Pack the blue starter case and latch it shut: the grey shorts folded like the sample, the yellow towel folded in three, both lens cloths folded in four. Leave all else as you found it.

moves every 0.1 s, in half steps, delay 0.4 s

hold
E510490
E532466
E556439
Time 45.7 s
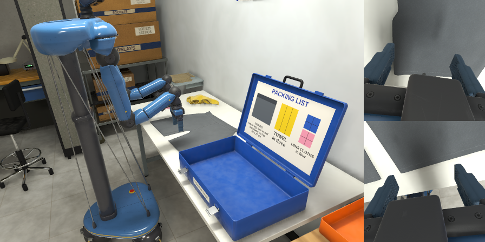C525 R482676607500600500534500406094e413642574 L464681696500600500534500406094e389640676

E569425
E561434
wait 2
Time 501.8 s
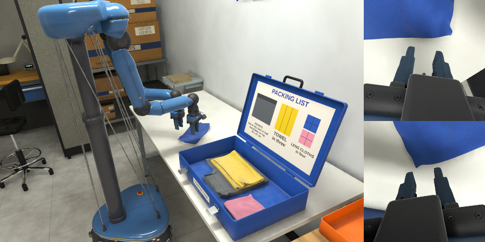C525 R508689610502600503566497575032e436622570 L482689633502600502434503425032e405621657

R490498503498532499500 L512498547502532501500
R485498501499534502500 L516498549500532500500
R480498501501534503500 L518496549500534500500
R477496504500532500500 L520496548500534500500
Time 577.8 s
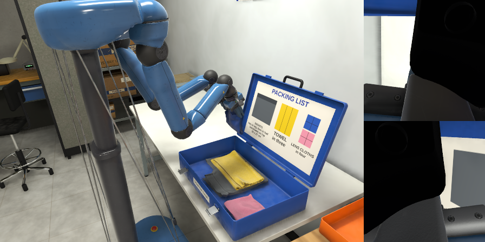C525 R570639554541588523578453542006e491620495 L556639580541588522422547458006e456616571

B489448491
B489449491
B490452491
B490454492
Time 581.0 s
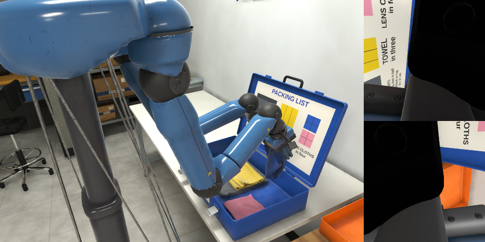C525 R593639458543588518582453534006e509620404 L582639485544588518418547466006e483616483

hold
hold
hold
hold
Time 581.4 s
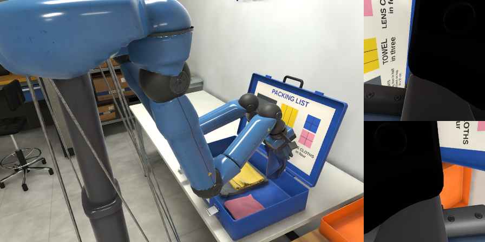C525 R593639458543588518582453534006e509620404 L582639485544588518418547466006e483616483

hold
hold
hold
hold
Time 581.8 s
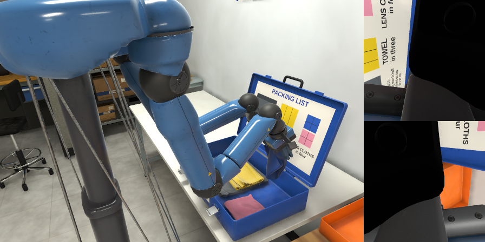C525 R593639458543588518582453534005e509620404 L582639485544588518418547466006e483616483

hold
hold
hold
hold
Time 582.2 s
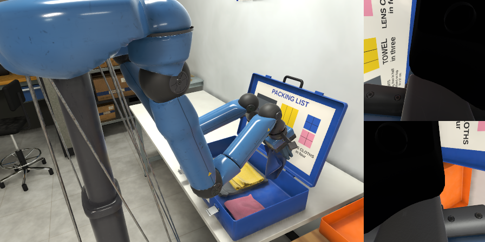C525 R593639458543588518582453534005e509620404 L582639485544588518418547466006e483616483

hold
hold
hold
hold
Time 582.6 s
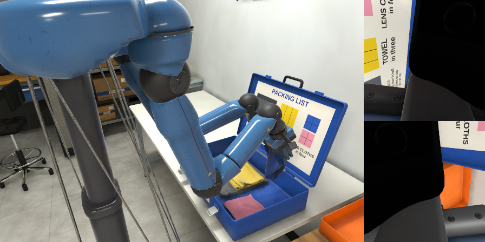C525 R593639458543588518582453534005e509620404 L582639485544588518418547466006e483616483

hold
hold
hold
hold
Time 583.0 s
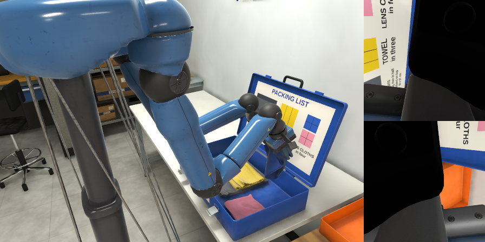C525 R593639458543588518582453534006e509620404 L582639485544588518418547466006e483616483

hold
hold
hold
hold
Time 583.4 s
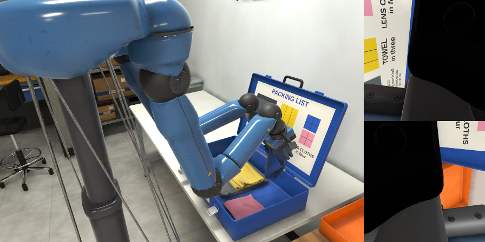C525 R593639458543588518582453534006e509620404 L582639485544588518418547466006e483616483

hold
hold
hold
hold
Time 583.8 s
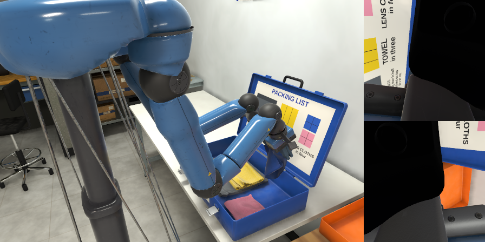C525 R593639458543588518582453534006e509620404 L582639485544588518418547466006e483616483

hold
hold
hold
hold
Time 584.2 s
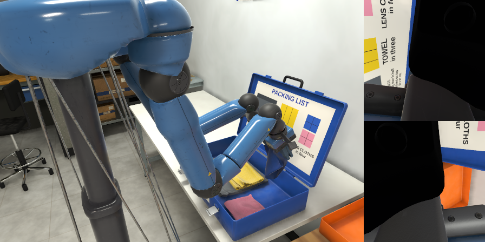C525 R593639458543588518582453534006e509620404 L582639485544588518418547466006e483616483

hold
hold
hold
hold
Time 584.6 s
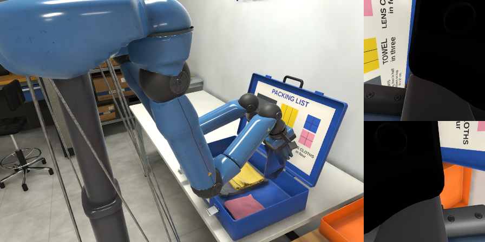C525 R593639458543588518582453534006e509620404 L582639485544588518418547466006e483616483

hold
hold
hold
hold
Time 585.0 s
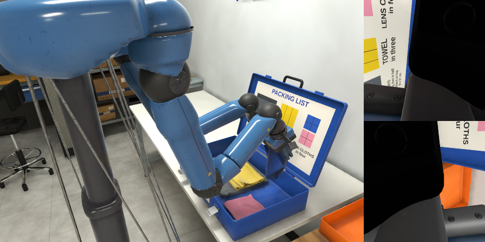C525 R593639458543588518582453534006e509620404 L582639485544588518418547466006e483616483

hold
hold
hold
hold
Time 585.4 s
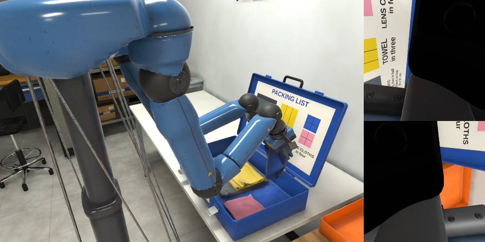C525 R593639458543588518582453534006e509620404 L582639485544588518418547466006e483616483

hold
hold
hold
hold
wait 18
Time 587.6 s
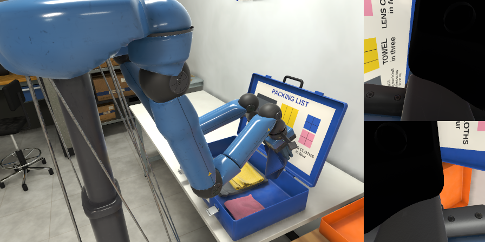C525 R593639458543588518582453534006e509620404 L582639485544588518418547466006e483616483

hold
hold
hold
hold
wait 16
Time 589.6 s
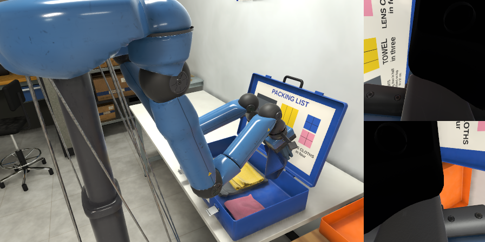C525 R593639458543588518582453534006e509620404 L582639485544588518418547466006e483616483

hold
hold
hold
hold
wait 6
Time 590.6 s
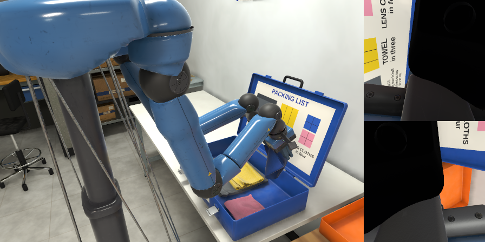C525 R593639458543588518582453534006e509620404 L582639485544588518418547466006e483616483

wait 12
R500502500502500501500 L500500500502500501500
R499504502506500502500 L497498501506500502500
R497510503510500506500 L497498501510500506500
R494516504513498510500 L497498503514498508500
R493520506517498511500 L495498502517498511500
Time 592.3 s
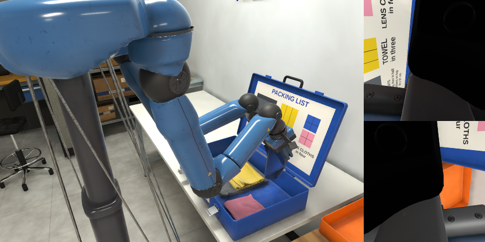C525 R593639458543588519582453534006e509620404 L582639485543588518418547466006e483616483

R493520506520500510500 L494496504519498512500
R493520508522500511500 L494496504521498513500
R492520510521498513500 L494496504521500513500
R492520510519498512500 L493496506521500513500
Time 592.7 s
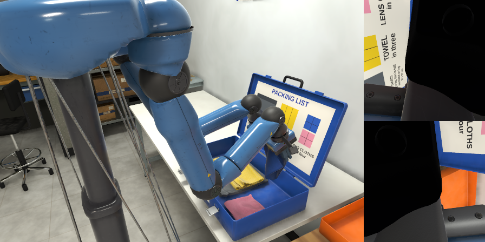C525 R592642459537589528584455530006e508620402 L581639486538588528416545471006e485615481

R492520510520498510500 L493498506521498513500
R491520512522498511500 L493496506522498511500
R490518513521500513500 L491496505522498511500
R490516515521498513500 L493496506521498513500
